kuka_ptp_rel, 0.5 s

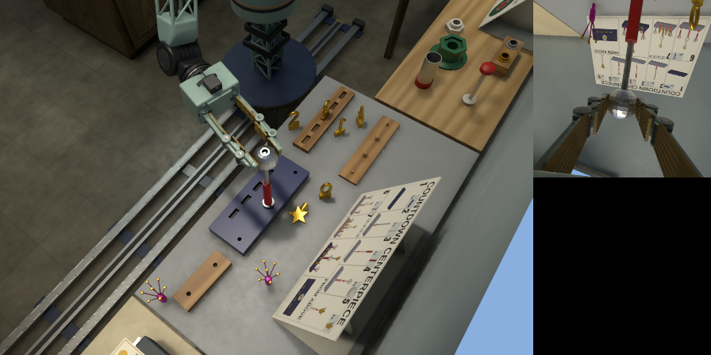R joints 68 54 103 122 71 -161, 640 -805 278, 96 -25 -11, 25 97 -1, 54. Torso joints 156. Base. Camera 980 -1179 1077, -32 36 -87, 79 61 -4

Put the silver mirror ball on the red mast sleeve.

PTP_REL {A1 0.05, A2 5.07, A3 -1.27, A4 0.97, A5 2.08, A6 -3.35}
GRIP(44.4)
